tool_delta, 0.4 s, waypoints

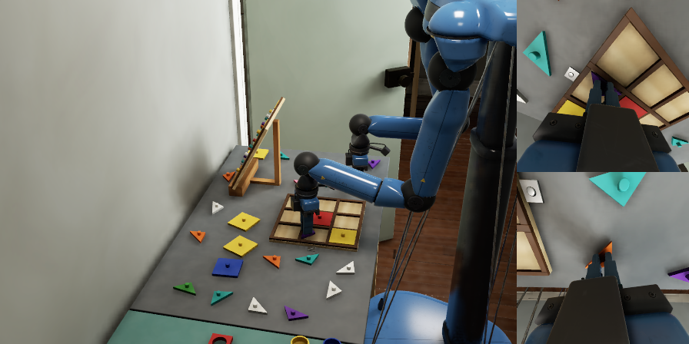R 304 1037 1776, 0 100 0, 3 0 100, 10. L 104 1024 1489, 0 100 0, -25 0 97, 10. Base. Camera 1858, -2 48 88, 100 4 0

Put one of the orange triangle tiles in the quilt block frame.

R500500500500500500490 L501502506501501500490 B500500500
